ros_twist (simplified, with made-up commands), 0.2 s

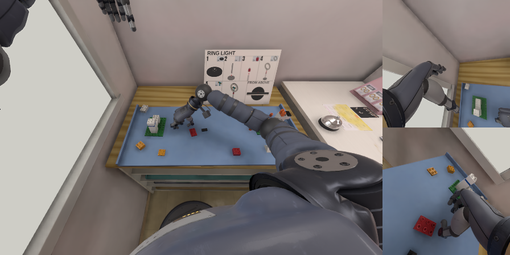R 507 -151 886, 0 0 -100, 14 99 0, 27, tips 16 17 107, 16 76 108, 6 44 74, -10 40 66, -22 39 59. L 649 -45 1311, 0 0 -100, -98 -18 0, 96, tips 15 12 123, 21 -106 124, 4 -106 125, -13 -107 122, -28 -104 102. Head -24 53. Camera 118 -30 1429, 55 -24 -80, -40 -92 0

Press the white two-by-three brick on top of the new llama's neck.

right_twist: {linear: {x: -0.006, y: -0.003, z: 0.070}, angular: {x: 0.00, y: 0.00, z: 0.00}}
right_gripper: {position: 0.027}
right_thumb: {thumb_x: 0.000, thumb_y: 0.000, thumb_z: 0.000}
right_index: {index_x: 0.000, index_y: 0.000, index_z: 0.000}
right_middle: {middle_x: 0.000, middle_y: 0.000, middle_z: 0.000}
right_ring: {ring_x: 0.000, ring_y: 0.000, ring_z: 0.000}
right_little: {little_x: 0.000, little_y: 0.000, little_z: 0.000}
left_twist: {linear: {x: 0.000, y: 0.000, z: 0.000}, angular: {x: 0.00, y: 0.00, z: 0.00}}
left_gripper: {position: 0.096}
left_thumb: {thumb_x: 0.000, thumb_y: 0.000, thumb_z: 0.000}
left_index: {index_x: 0.000, index_y: 0.000, index_z: 0.000}
left_middle: {middle_x: 0.000, middle_y: 0.000, middle_z: 0.000}
left_ring: {ring_x: 0.000, ring_y: 0.000, ring_z: 0.000}
left_little: {little_x: 0.000, little_y: 0.000, little_z: 0.000}
head: {pan: 0.00, tilt: 0.00}
